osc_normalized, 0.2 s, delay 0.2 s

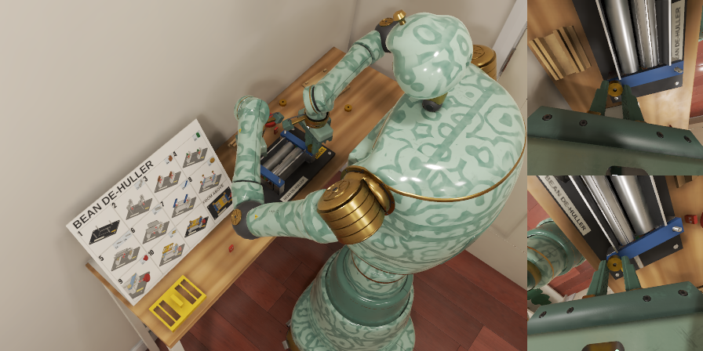R 335 -73 86, 0 0 -100, 95 -31 0, 23. L 437 76 86, -1 0 -100, -87 50 0, 23. Base. Camera -138 708 1286, 36 -42 -83, -76 -65 0

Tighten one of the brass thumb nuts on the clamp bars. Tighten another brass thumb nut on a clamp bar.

[0.000, 0.000, 0.000, 0.000, 0.000, -0.664, 0.65, 0.000, -0.001, 0.000, 0.011, 0.001, -0.665, 0.65, 0.000, 0.000, 0.000]
